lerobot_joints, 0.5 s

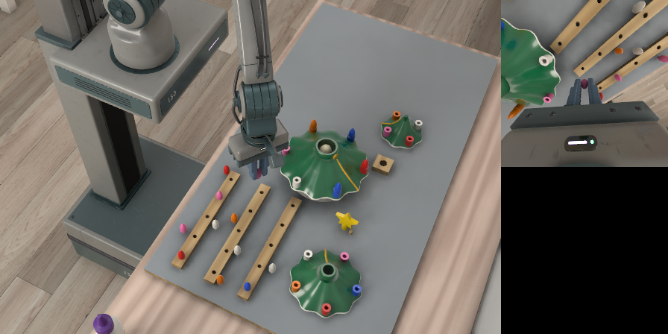R joints -5 33 -36 119 31 38 -17, 457 -183 92, 0 0 -100, -58 -81 0, 13. Torso joints 574. Base. Camera 786 -859 1155, -27 52 -81, 89 46 0
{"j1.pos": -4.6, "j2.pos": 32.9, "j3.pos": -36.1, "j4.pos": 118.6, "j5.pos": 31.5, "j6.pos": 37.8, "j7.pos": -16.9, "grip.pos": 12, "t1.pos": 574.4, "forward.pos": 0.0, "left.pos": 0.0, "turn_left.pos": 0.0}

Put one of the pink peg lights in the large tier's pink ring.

{"j1.pos": -18.5, "j2.pos": 27.4, "j3.pos": -38.5, "j4.pos": 118.9, "j5.pos": 25.1, "j6.pos": 41.9, "j7.pos": -4.3, "grip.pos": 8, "t1.pos": 574.4, "forward.pos": 0.0, "left.pos": 0.0, "turn_left.pos": 0.0}
